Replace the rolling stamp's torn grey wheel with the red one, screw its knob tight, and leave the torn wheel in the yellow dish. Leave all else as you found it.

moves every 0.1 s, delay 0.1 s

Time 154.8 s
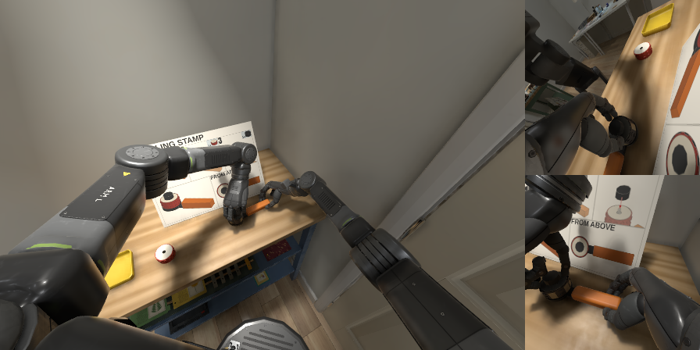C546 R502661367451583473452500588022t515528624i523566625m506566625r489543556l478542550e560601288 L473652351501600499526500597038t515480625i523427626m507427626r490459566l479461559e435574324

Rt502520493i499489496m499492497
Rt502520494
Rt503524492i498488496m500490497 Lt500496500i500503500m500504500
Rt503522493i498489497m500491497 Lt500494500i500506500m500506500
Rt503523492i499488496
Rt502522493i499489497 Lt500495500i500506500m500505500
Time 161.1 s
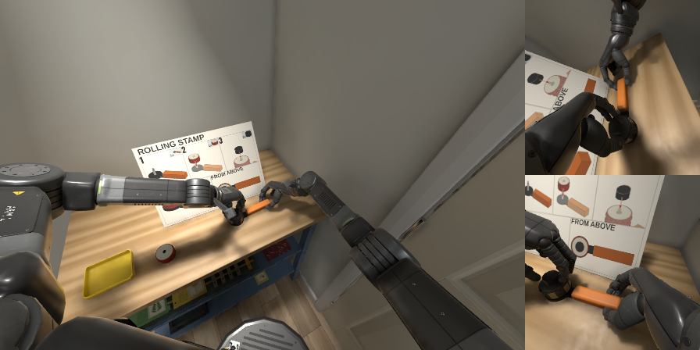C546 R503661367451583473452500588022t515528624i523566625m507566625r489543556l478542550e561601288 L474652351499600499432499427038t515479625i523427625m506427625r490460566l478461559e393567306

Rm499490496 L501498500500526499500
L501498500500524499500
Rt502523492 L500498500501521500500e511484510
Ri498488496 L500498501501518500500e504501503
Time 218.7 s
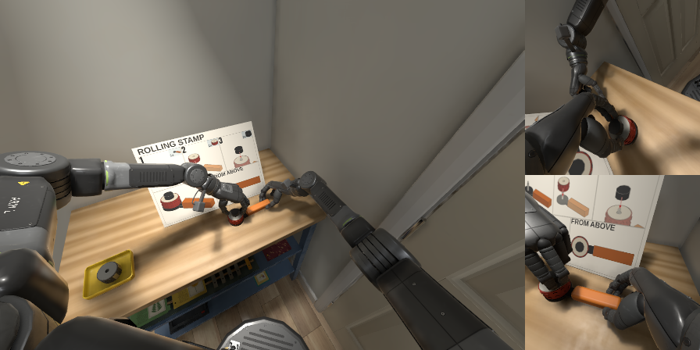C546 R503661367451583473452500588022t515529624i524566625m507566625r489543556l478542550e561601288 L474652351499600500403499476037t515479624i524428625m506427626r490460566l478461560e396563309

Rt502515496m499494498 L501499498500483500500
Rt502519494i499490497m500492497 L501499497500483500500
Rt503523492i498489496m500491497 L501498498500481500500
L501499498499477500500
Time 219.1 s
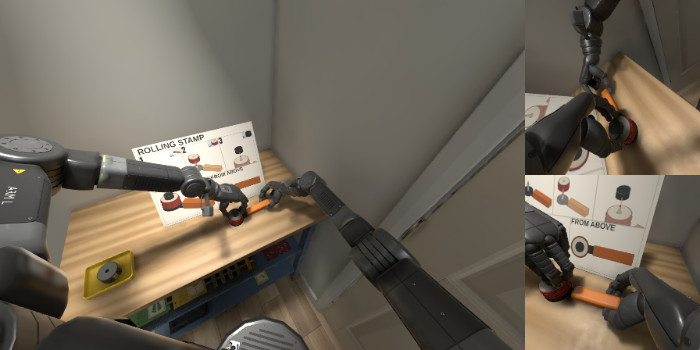C546 R502661367451583473452500588023t515528624i524565625m506566624r489543556l478542550e561601288 L474652351500600500411500455037t515479624i524428625m506427626r490460566l478461560e397558310

Rt503525491i498488496m499490496 L501499499500474500500
Rt503527490i499486496m499488496 L500499500501473500500
Rt504530488i498485495m499487495 L500499500501469500500e499522494
Rt504531488i498484495 L501499500500459500500
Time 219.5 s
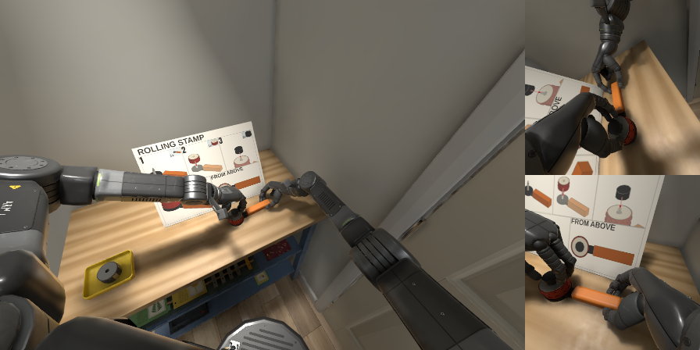C546 R502661367451583473452500588022t515529624i523566625m506566624r489543556l478542550e561601288 L474652351500600500431500427037t515479624i524428625m506427626r490460566l478461560e393567306

Rt503527490i498486496m499488496 L502498499500449500500e517525507
Rt504530488i499484495m499487495 L502499499500446500500
Rt504531487m500486494 L502499499500446501500
Rt504530488m500486495 L501500499500445501500e540523517
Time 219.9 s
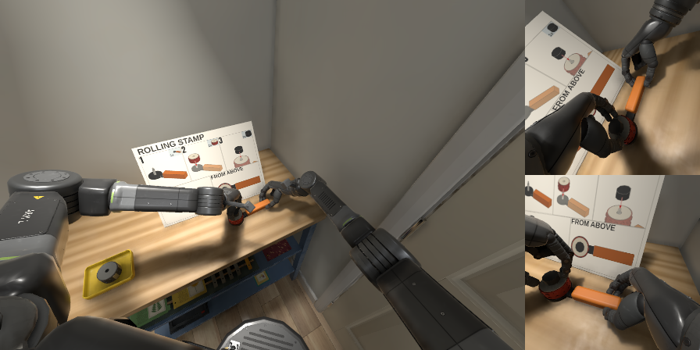C546 R502661367451583473452500588022t515529624i524566625m506566625r489543556l478542550e561601288 L474652351501600500501500400037t515479624i524428625m506427626r490460566l478461560e402580309

Rt503522492i498488496m500490496 L501499499500445501500
Rt502520494i498489497m499492498 L501499499500445501500
Rt502519494i498490497 L501500497499453501500e539518509
Rt502518494 L501500497499474501500
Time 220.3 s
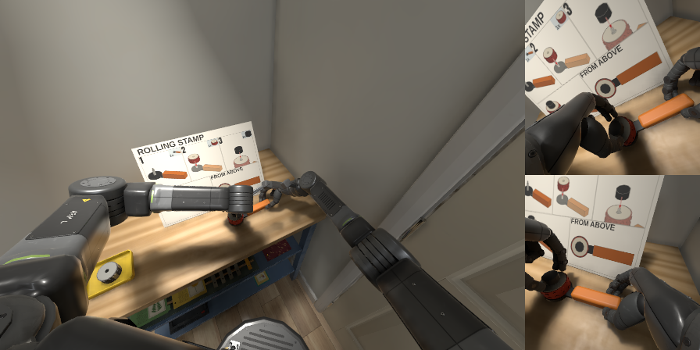C546 R502661367451583473452500588022t515528624i524566625m507566625r489543556l478542550e561601288 L474652351501600501572500430037t515479624i524428625m506427626r490460566l478461560e418589314

Ri499491497m499493497 L501499498499492501500
Rt502521493i499489497m499491497
Rt503527490i498486495m499488495
Rm500489496 Lt500496500i500504500m500505500
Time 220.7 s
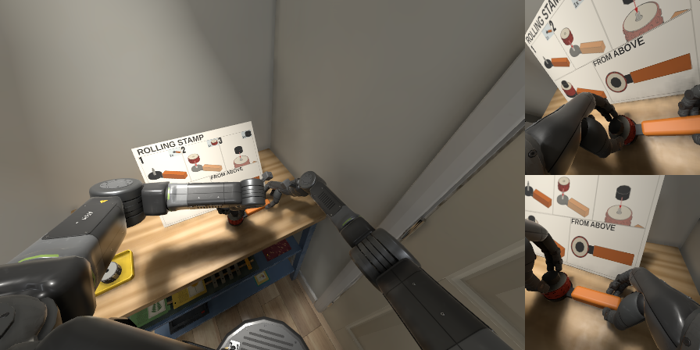C546 R502661367451583473452500588022t515528624i524566625m506566625r489543556l478542550e561601288 L474652351500600500581500441037t515479624i524428625m506427626r490460566l478461560e420589314

Lt500495500i500505500
Rt504531488i498484495m500487495 Li500505500m500506500
Rt503526491i499487496m499489496 Lt500496500i500505500m500505500
Rt503525491m499490496 Lt500496500
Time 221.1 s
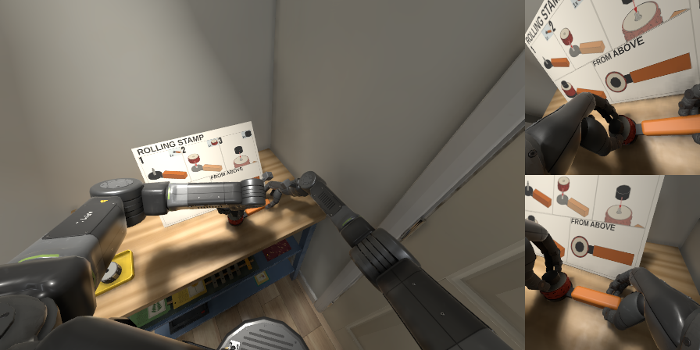C546 R502661367451583473452500588022t515529624i523565625m507566624r489543556l478542550e561601288 L474652351500600500581500441027t515475624i524432625m506433626r490460566l478461560e420589314

Rt503523492i498488496m499490497 Lt501496499i500502499m500502499
Rt502522493i498489497m499491497 Lt502480494i499510497m500509496r500499498l501499498
Lt504466486i498517494m500516492r500500497
Rt503523492 L501498500500508500500l501499497
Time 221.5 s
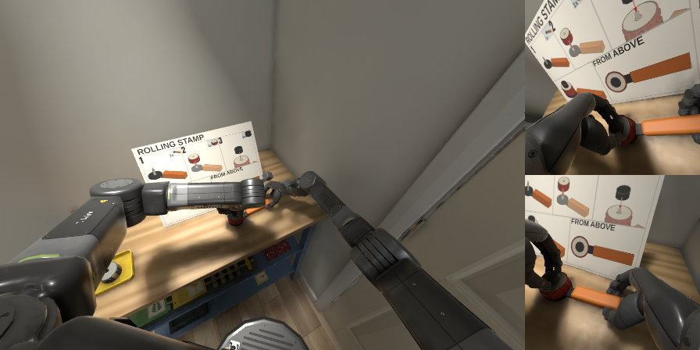C546 R502661367451583473452500588022t515528624i523566625m506566625r489543556l478542550e561601288 L474652351500600500581500441021t515471624i524434625m506436625r490460564l479461558e420589314

Rt503525491i499487496m500489496 L501498500500528500500t503471488i497518494m499515494r500500497l501500497
Rt503528489i498485495m500487495 L500498500501546500500t502479493i497514496m499511496r500500497
Rt503532487i498483494m500485494 L500498499501553500500t501485495i498510497m499509497r500500497l500500498e460477490
Rt503530488m499486494 L501498498500555500500t501487497i499509498m500506498r500500497l500500498
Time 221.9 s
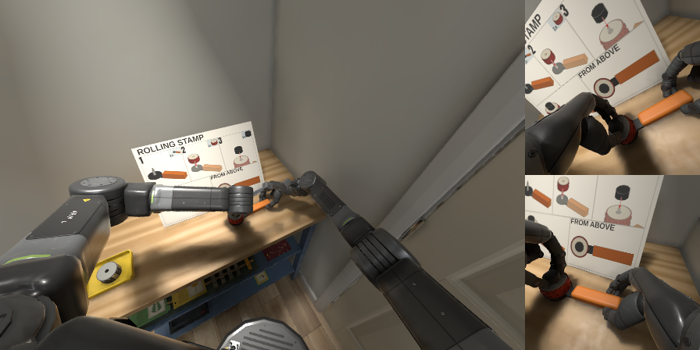C546 R502661367451583473452500588022t515529624i523566625m507566625r489543556l478542550e561601288 L474652351499600500538500407021t515471624i523434625m506437625r490460561l479460555e409583312

Rt502522492i499488496m499490496 L501498498500555499500t501488497i499508498l500500498
Rt503525491i498487496m499489496 L501498499500554499500t501488497m501505498r500499497l500499498e465475484
Rt503523493i498488497m500490497 L501498499500553499500t501489497i499506499m501504499l500499498
Rt503522493i499489497m500491497 L501498499500549500500t501490498m500503499l500499498
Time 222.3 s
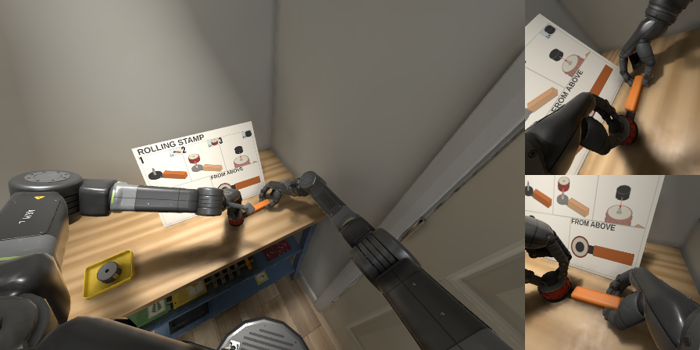C546 R502661367451583473452500588022t515528624i523566625m506566625r489543556l478542550e561601288 L474652351499600500461500408022t515472624i524434625m506437625r491459558l479460553e395573306

Rt503525491i499487496m500489496 L501498499500540499500r499499499e493475501
L501498500500532499500t500491498l500499499
Rt503519494i498491497m499492497 L501498500499528499500t500492498i499505499m500503499r499499499
L501498499500526500500t500495498i500504499m500501499r500498499
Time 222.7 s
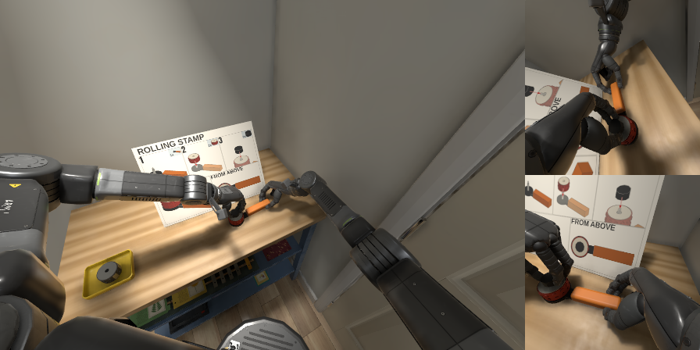C546 R502661367451583473452500588022t515528624i524565625m507566625r489543556l478542550e561601288 L474652350500600499421500439022t515472624i524434626m506436625r490458557l478459551e395563308

Rt503518494 L500498500501522500500t500496499i500503499r500499500l500500501e514477513
Rt503521493i499489496m499491496 L500498500501518500500r500500502e507491506
Rt504526491i499486496m499488496 L500499500500517500500t500492498i499505498m500503499
Rt504532487i498483494m499486494 L501499498500518501500t500487497i499508498m500505499r500500501e497519496
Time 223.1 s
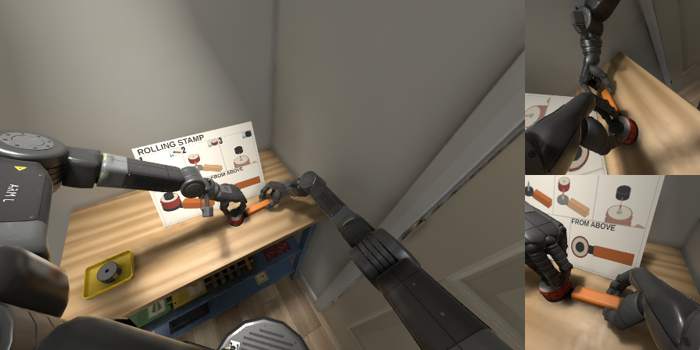C546 R502661367451583473452500588022t515528624i523566625m506566624r489543556l478542550e561601288 L474652351500600501408500461023t515473624i524434625m506436625r490458557l478459552e398557311

Rt505536484i498481493m499484493 L501498498500518500500t501484496i499508498m500506498r500499499
Ri498482493 L501498498500519500500i499509498l501500499e497524494
Ri498481493m500483493 L500499499500528501500t501486496r500499498e504527498
Rt505535486 L500499498500539501500t501488497i499508498m500505498
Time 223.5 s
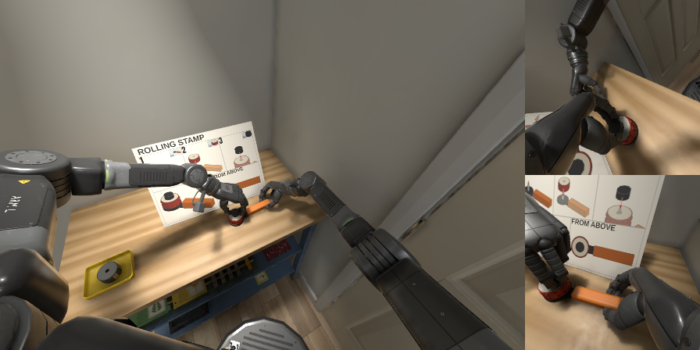C546 R502661367451583473452500588022t515529624i524565625m506566624r489543556l478542550e561601288 L474652351499600500400499494021t515471624i524434625m506436625r490457557l478459552e397568309

Rt504533486i497482494m500484494 L501499498500548500500t500490497i499507498m500504498l500500499
Rt503529489i498485495m499487495 L501498499500552500500t500491498m500503499
L501498499500554500500t500492498i499506499e544507523
Rt503527491i498486496m499488496 L501498498500555500500t501492498
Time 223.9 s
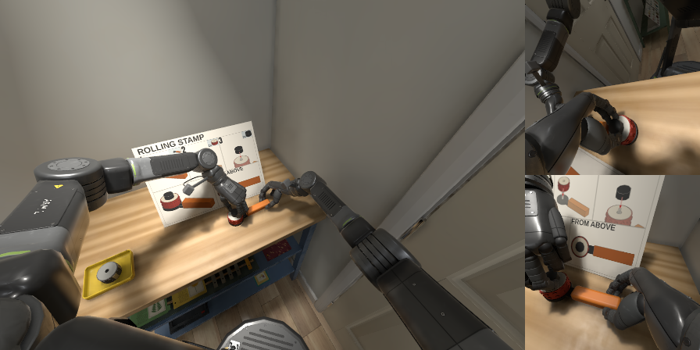C546 R502661367451583473452500588022t516528624i524565625m507566625r489543556l478542550e561601288 L474652351500600500421500562022t514472624i524435625m506436625r490457556l478459551e411574316

Rt502525491i498487496m499489496 L501498498500555501500t501490498
Rt502523492i498488496m499490496 L500499498501555501500i499506498e549499517
Rt502522493i498489497m499491497 L500499499501555501500t501489497e546493514
Rt502521493 L499498499501555501500t501491497i499505498
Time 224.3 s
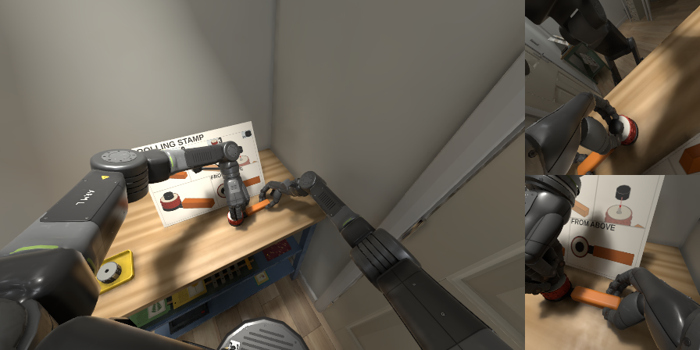C546 R502661367451583473452500588022t515528624i524565625m507566625r489543556l478542550e561601288 L474652351501600500488500599022t514473624i524435625m506436625r490457556l478459551e429574323

Rt502522493m499490497 L500498499500542501500t501492498i499504499m500502499e528494506
L500498499500520501500t501491498i499505499
L499499499501505501500t502485496i499507498m500505498
L499499499t502481494i498510497m500507497
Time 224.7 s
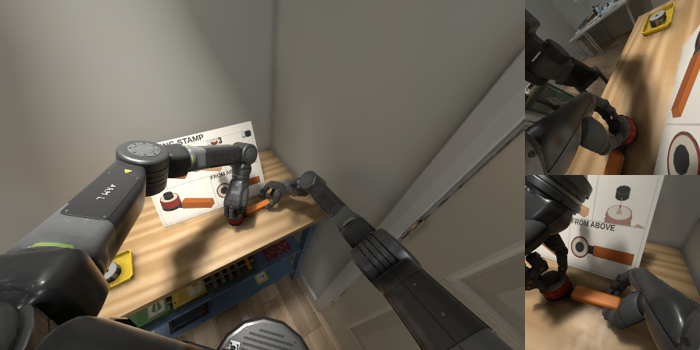C546 R502661367451583473452500588023t515528624i523565625m506566625r489543556l478542550e561601288 L474652351501600500526500597022t515473624i524435625m506437625r490457556l478459551e436572324

Lt502482495i499509498m500506498
Lt501492498i499504499m500502499
Lt500501500i500499500m500499500
Lt500501500m500498500
Lt500502500i500498500m500498500
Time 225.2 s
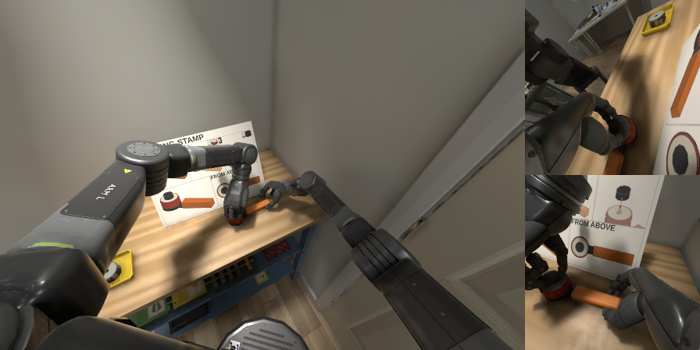C546 R502661367451583473452500588022t515528624i523565625m506566625r489543556l478542550e561601288 L474652351500600500525500597024t515474624i524434625m506436625r490457556l478459551e436572324

Lt500502500i500497500m500497500
Lt500503500i500496500m500496500
Lt501505500i500495500m500493500r500500503l500501501
Lt501503500i500496500r500501504l501502505
Lr500504505l500501504
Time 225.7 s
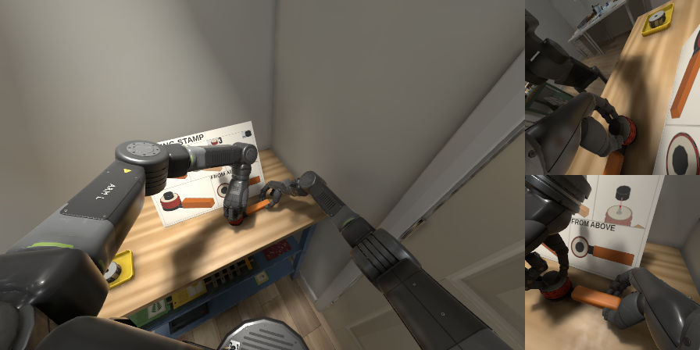C546 R502661367451583473452500588022t515528624i523565625m506566625r489543556l478542550e561601288 L474652351500600500525500597032t514478624i524430625m506431625r490457556l478459551e436572324

Lr500502506l500500505
L501499499500487500500r500500504l500501504
L501499499500465500500r500499503l501501504
L500499499500450500500r500500502e469504493
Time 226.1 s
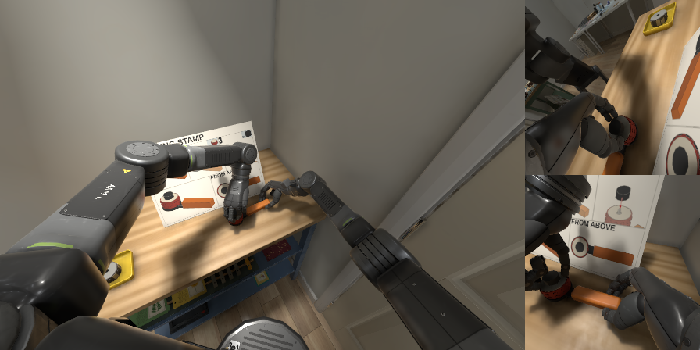C546 R502661367451583473452500588022t515528624i523565625m506566625r489543556l478542550e561601288 L474652351500600500512500599037t515479624i524428625m506428625r490459564l478461557e432573324

L500498498500446500500
L500498499500445499500r500501501l500500501e454499486
L500498498500446499500r500500501
L501498498500446499500r500500501
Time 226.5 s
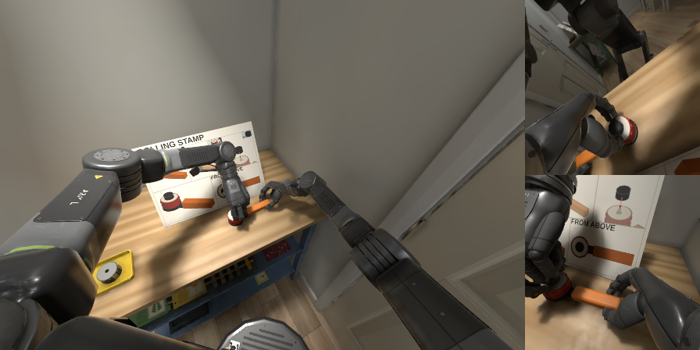C546 R502661367451583473452500588022t515528624i523565625m506566625r489543556l478542550e561601288 L474652351499600500439499580037t515479624i524428625m506428625r490460565l479461559e415573318

L501498498500445499500e455494478
L501498499500448499500
L501498499500452499500
L502499499501458499500e479482489
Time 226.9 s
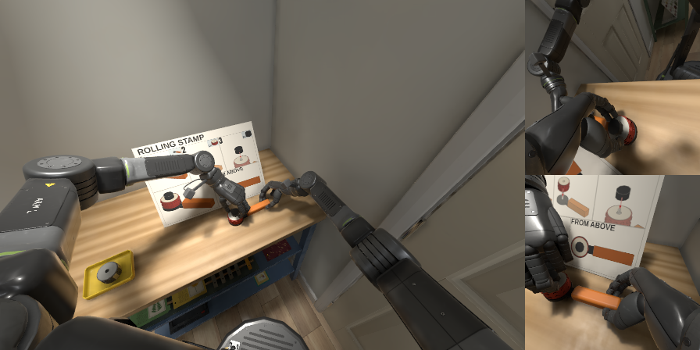C546 R503661367451583473452500588022t515528624i523565625m506566625r489543556l478542550e561601288 L474652351499600500401499515037t515479624i524428625m506428625r490460566l478461560e399570310

L502498498501468499500
L502498498500477499500
L501499498500481500500e501484503
L500499499500483500500
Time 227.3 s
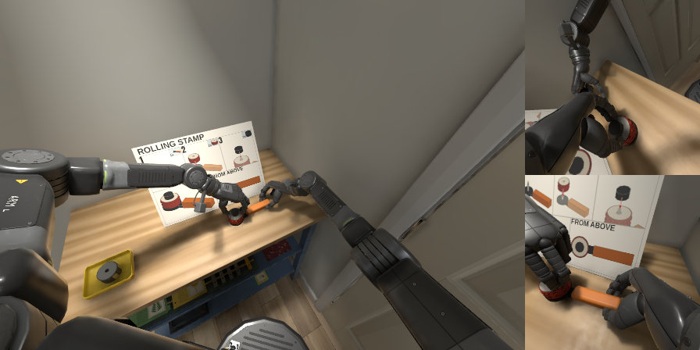C546 R502661367451583473452500588022t515528624i523565625m506566625r489543556l478542550e561601288 L474652351500600500404500472037t515479624i524428625m506428625r490460566l478461560e396562309

L501498499500483500500e504482505
L501499497499482500500
L502499497499480500500
L501499498500476500500
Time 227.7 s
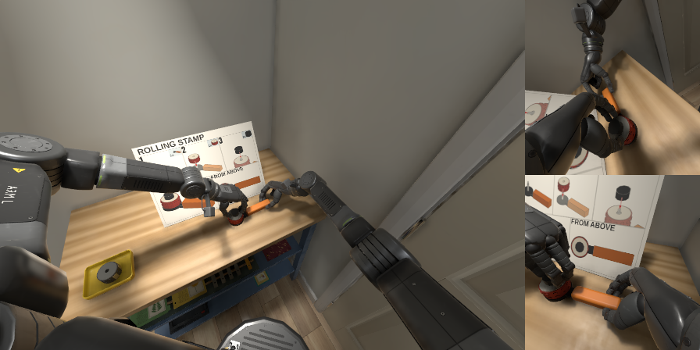C546 R502661367451583473452500588022t515528624i523565625m506566625r489543556l478542550e561601288 L474652351500600499414500449037t515479624i524428625m506428625r490460566l478461560e396560309

L500499500501473500500
L500498500501472500500
L500499500500464500500e503521497
L501499500500453500500
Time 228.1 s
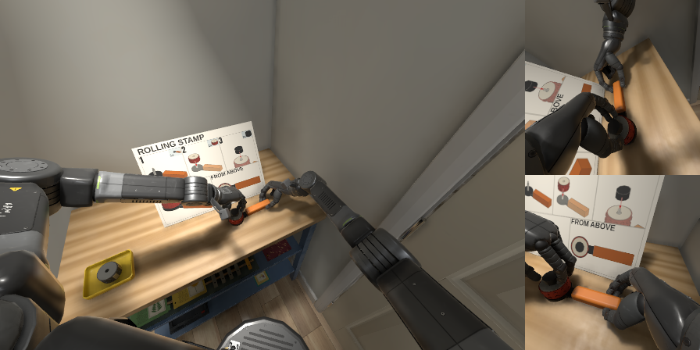C546 R503661367451583473452500588022t515528624i523565625m506566625r489543556l478542550e561601288 L474652351500600500440500420037t515479624i524428625m506428625r490460566l478461560e393570305

L502498500501447500500
L501499499500446501500e531525515
L501499499500445501500
L501499499500445501500e542522517
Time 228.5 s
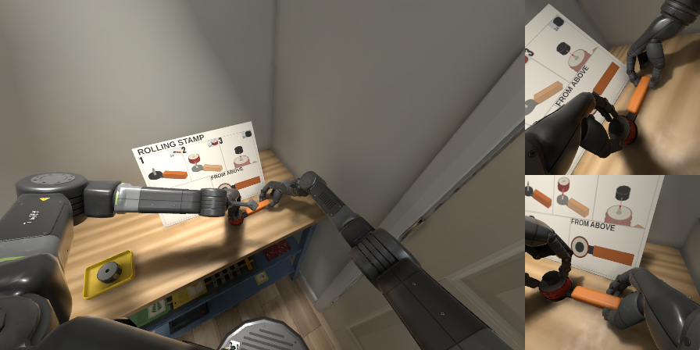C546 R502661367451583473452500588022t515528624i523565625m506566625r489543556l478542550e561601288 L474652351501600500511500401037t515479624i524428625m506428625r490460566l478461560e404581310

L501499498500445501500
L501500498499447501500
L502500497499463501500
Rt501522493 L502499498499484501500e515504504
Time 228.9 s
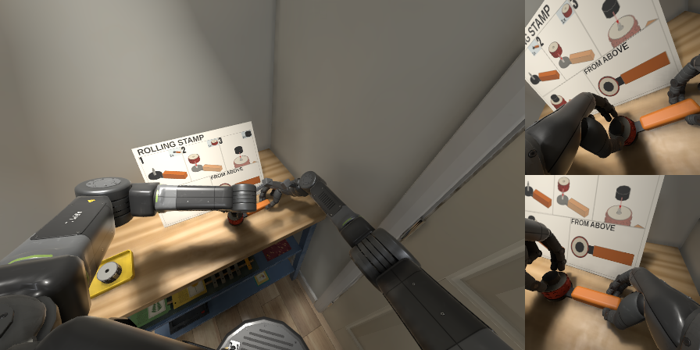C546 R502661367451583473452500588022t515528624i523565625m506566625r489543556l478542550e561601288 L474652351501600501571500430037t515479624i524428625m506428625r490460566l478461560e417588313

hold
hold
Lt500499500i500501500m501501500
L501499499500500500500t500495500i500504500m501504500
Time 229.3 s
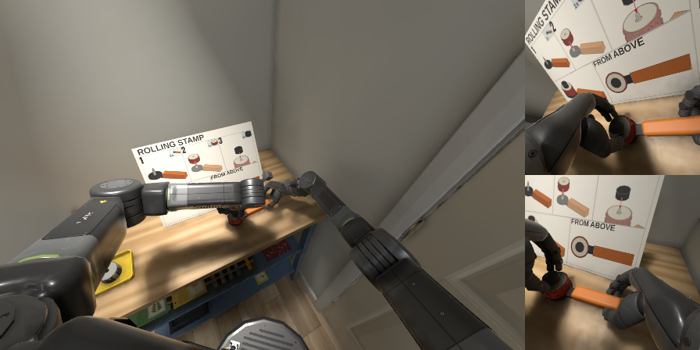C546 R502661367451583473452500588022t515528624i523565625m506566625r489543556l478542550e561601288 L474652351500600500581500441037t515479624i524428625m506428625r490460566l478461560e420589314

hold
Lt500496500i500504500m500504500
Lt500496500i500504500m500504500
Li500504500m500504500
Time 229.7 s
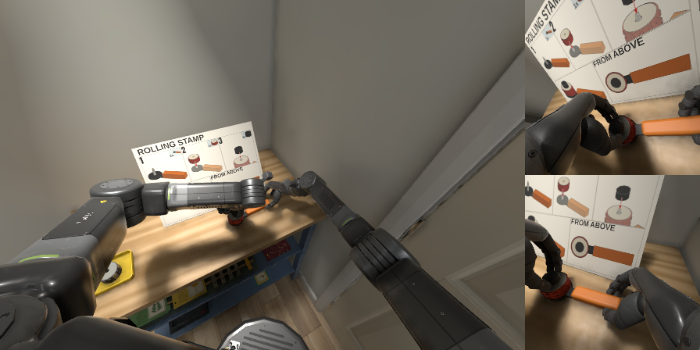C546 R502661367451583473452500588022t515528624i523565625m506566625r489543556l478542550e561601288 L474652351500600500581500441026t515474624i524433625m507433625r490460566l478461560e420589314

Lt500496499i500502499m500501499
Lt502477492i498510497m499510496r500500498l500500498
L501499499500501500500t504461482i497518493m499517492r500500497l501500497
L500499499500517500500t505458479i497521492m499520491
L500499499500539500500i497523492m499521491r500500497l501499497
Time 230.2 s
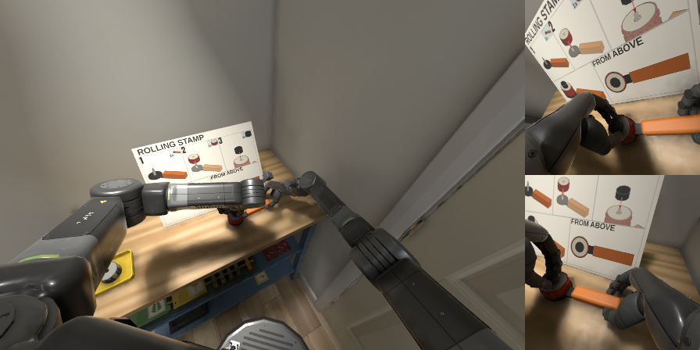C546 R502661367451583473452500588022t515528624i523565625m506566625r489543556l478542550e560601288 L474652351500600500579500439021t516470623i523434625m506434624r490460564l479461558e420589314

L500498499501551500500t504462481m499520491r500500497e461478492
L500498499501554500500t503465483i498520493m499519492l501500498
L501498499500555500500t502469487i499517495m499515494r500500497l500500498
L501498499500555500500t501474490i499513496m499512495l500500498e463475484
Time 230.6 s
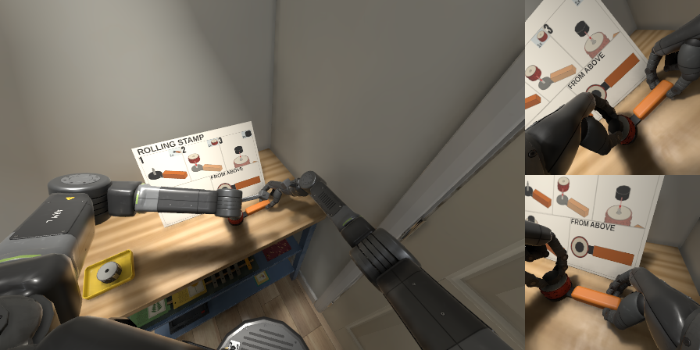C546 R502661367451583473452500588022t515528624i523565625m506566625r489543556l478542550e561601288 L474652351499600500510500400021t516470623i523434625m507435624r490460560l479461555e403580309

L501498499500555499500t501479493i499511497m499510496r500500497l500500498
L501498498500553499500t500484495i499509497m500508497r500499497l500499498e478472491
L501498498500545499500t500487496i499507498m500506498
L501498499500535499500t500488497
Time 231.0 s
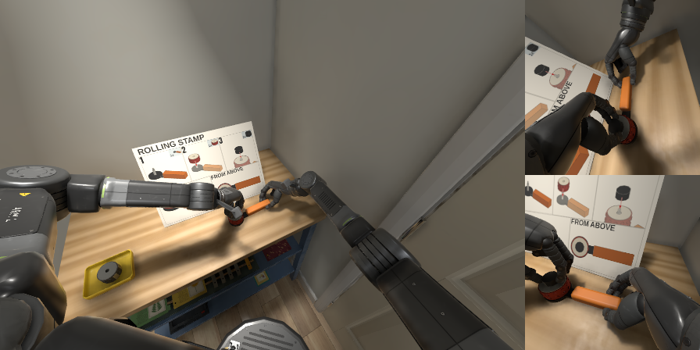C546 R503661367451583473452500588022t515528624i523565625m506566625r489543556l478542550e561601288 L474652351499600499440499420022t516471624i524434625m506434625r491459557l479460552e394569306

L501498499500530499500t500487496r499499499l500499499
L502498499500528499500t501480494i499510497m499510497
L501498500501524499500t501475491i498513496m499512495r499498499
L500498501501519500500t502472489i498515495m499514494e512481511
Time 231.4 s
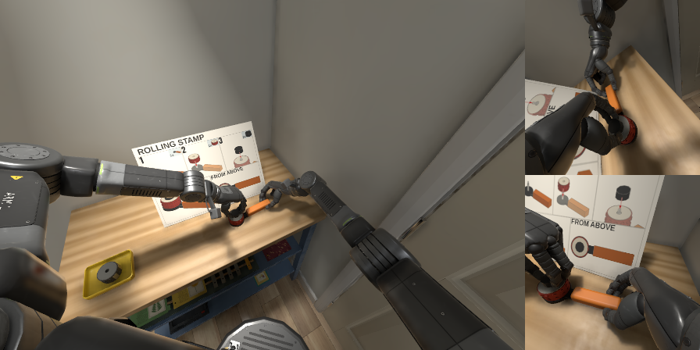C546 R502661367451583473452500588022t514528624i523565625m506566625r489543556l478542550e561601288 L474652350500600499415499447022t516471624i524434625m506435625r490458556l478459551e395562308

L500498500501517500500m500513495
L501498499500517500500m500514495e499513498
L501498498500517500500t501473490i498514496m500513495
L501498498500518500500t501475491i498513496m500512495e496524494
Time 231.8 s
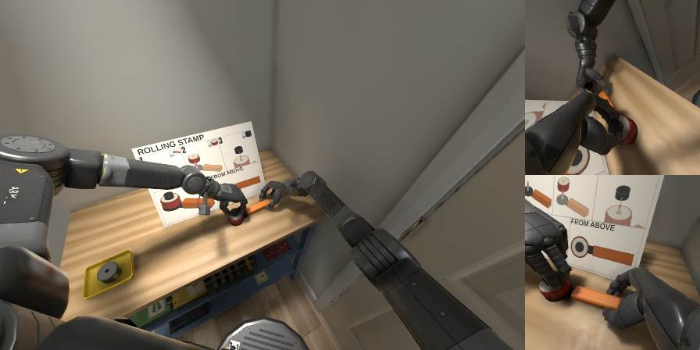C546 R502661367451583473452500588022t515528624i523565625m506566625r489543556l478542550e561601288 L474653351500600500404500472021t516471624i524435625m506435625r490457556l478459551e397561310

L501499499500522500500t501479493i498512497m500511496e499528495
L501499499500533500500t500482495i499509498m500509497
L501498499500544500500t500484496i499508498m500508498
L501498499500550500500t499487497i499507498m500507498
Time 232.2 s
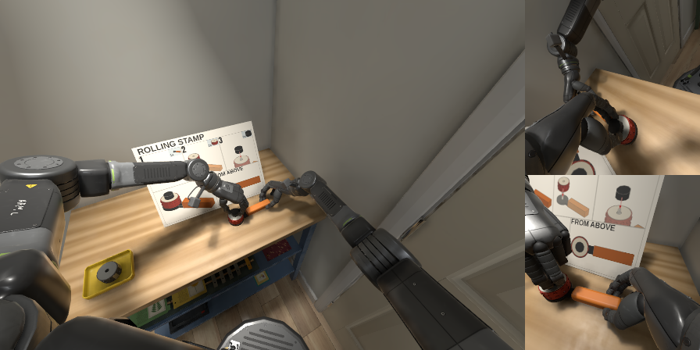C546 R503661367451583473452500588022t515528624i523565625m506566625r489543556l478542550e561601288 L474652351500600500400500508022t515471624i524434625m506435625r490457556l478459551e398569309

L501499499500553500500t499489497i499506498m500506498
L501499498500555500500t499491497i499505498m500504498
L501499498501555500500t499492498i499504499e548502521
L500499499501554501500t500490498i499505499
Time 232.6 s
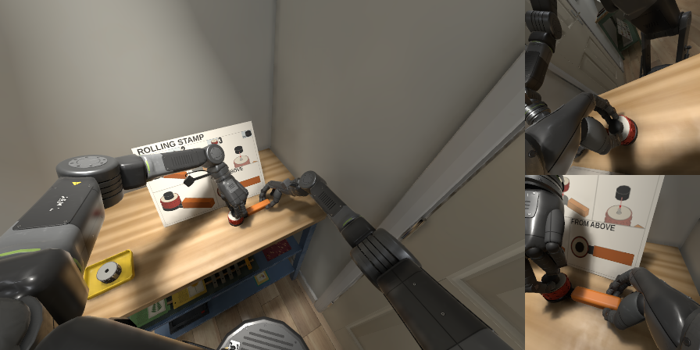C546 R502661367451583473452500588022t515528624i523565625m506566625r489543556l478542550e561601288 L474652351501600500441501581023t515472624i524434625m506435625r490457556l478459551e417575319

L500499499501555501500t501484495i499508498m500507497
L500499499501555502500t502477493i499511497m500511496e545493513
L500498499501552502500t501478493m500510496
L499498500500533502500
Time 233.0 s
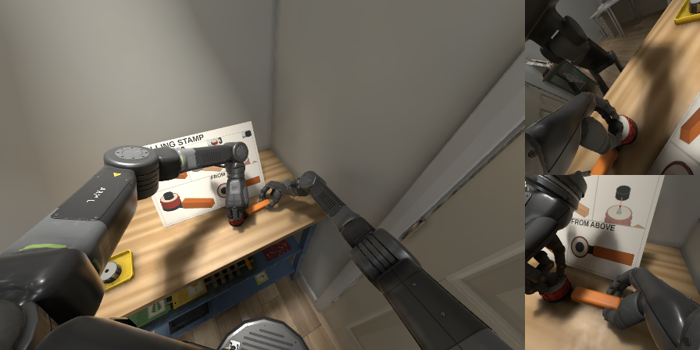C546 R502661367451583473452500588022t515528624i523565625m506566625r489543556l478542550e561601288 L474652351501600500515500599021t515471624i524435625m506435625r490457556l478459551e434573324

L499499499500513501500t501480494
Lt501481494i498509497m500509497
Lt501482495
Lt501487496i499506498m500506498
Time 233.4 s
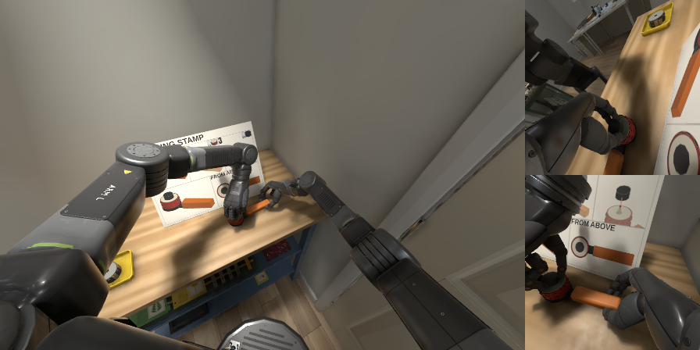C546 R502661367451583473452500588022t515528624i523565625m506566625r489543556l478542550e561601288 L474652351501600500526500597021t515472624i524435625m506435625r490457556l478459551e436573324

Lt500495499i500502499m500502499
Lt500501500i500499500m500499500
Li500499500m500499500
Lt500501500i500498500m500498500
Lt500502500i500498500m500498500
Lt500505500i500494500m500494500r500501501l500501501
Lt501506500r500501502l501502503
Lt501504500r500502506l501502505
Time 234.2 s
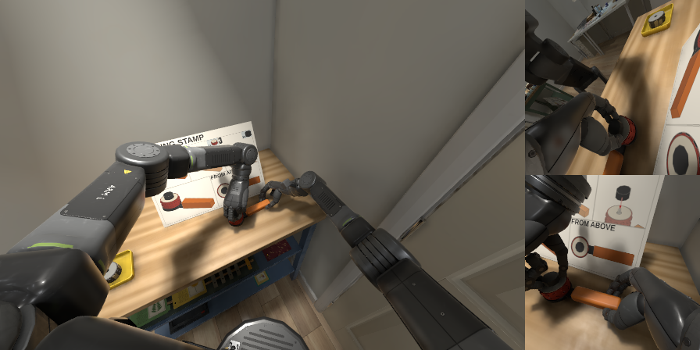C546 R502661367451583473452500588022t515528624i523565625m506566625r489543556l478542550e561601288 L474652351500600500526500597030t514476624i524431625m506431625r490457556l478459551e436573324

Lr500501504l500501503
L501499499500496500500r500501507l500500502
L501499499500478500500l500500502e491500499
L500499499500458500500
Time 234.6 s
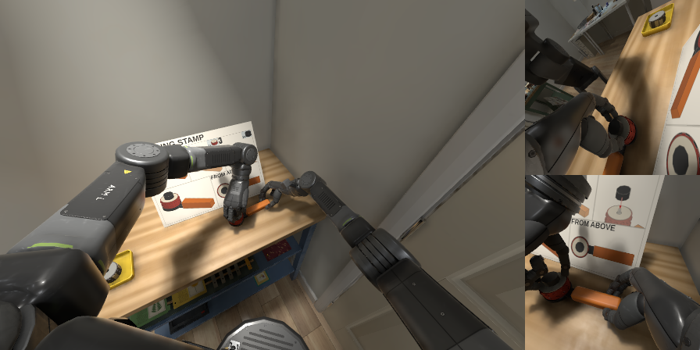C546 R502661367451583473452500588022t515528624i523565625m506566625r489543556l478542550e561601288 L474652351500600500520500598037t515480624i524428625m506427625r490459563l478461556e434573324

L500498499500448500500
L500499499500446500500r500500501l501500502e457501487
L500499499500446500500
L500498499500445499500
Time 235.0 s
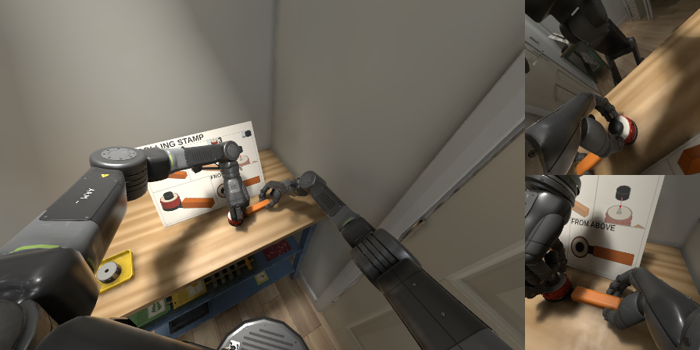C546 R502661367451583473452500588022t515528624i523565625m506566625r489543556l478542550e561601288 L474652351499600500450499586037t515480624i524428625m506427625r490460566l479461558e418573319

L501498499500445499500l500500501e452495478
L501498499500446499500
L501498499501450499500
L501498499501453500500e472485484
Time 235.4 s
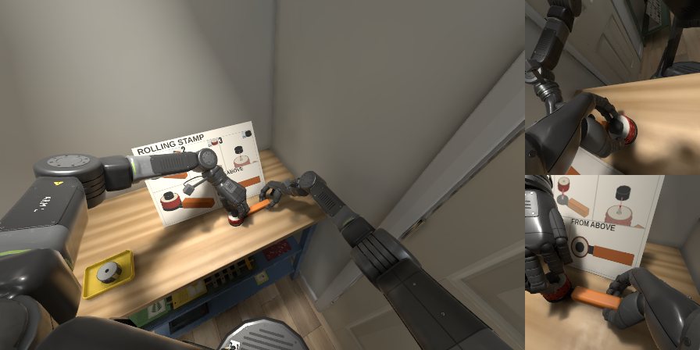C546 R502661367451583473452500588022t515528624i523565625m506566625r489543556l478542550e561601288 L474652351499600500406499535038t515480624i524428625m506427625r490460566l478461559e404572313

L502498499501461499500e483479492
L502498498500472499500
L501499498500480499500
L500499499500482500500e501484503
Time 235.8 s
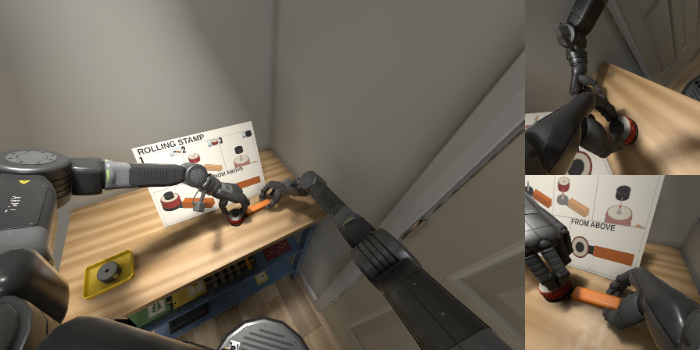C546 R502661367451583473452500588022t515528624i523565625m506566625r489543556l478542550e561601288 L474652351500600500403500476038t515480624i524428625m506427625r490460566l478461559e396563309

L500499499500483500500
L502498498500483500500e506483506
L502499497500482500500
Rt503522493m500490496 L502499497500479500500
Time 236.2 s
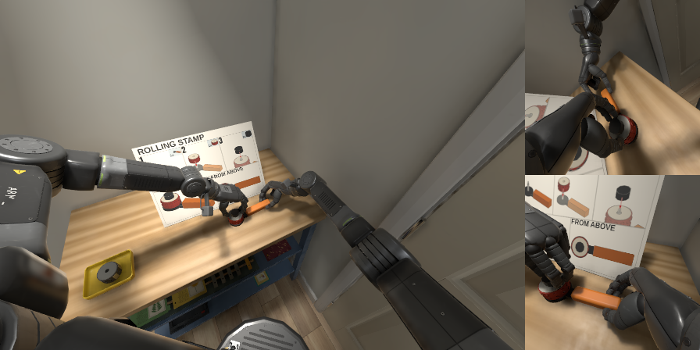C546 R502661367451583473452500588022t515528624i523565625m506566625r489543556l478542550e561601288 L474653351500600500412500453038t515480624i524428625m506427625r490460566l478461559e397558310

L500500498500475500500
L499498500500473500500
L500498501500470500500
Rt502523493m499490496 L501499500501461500500e506523499
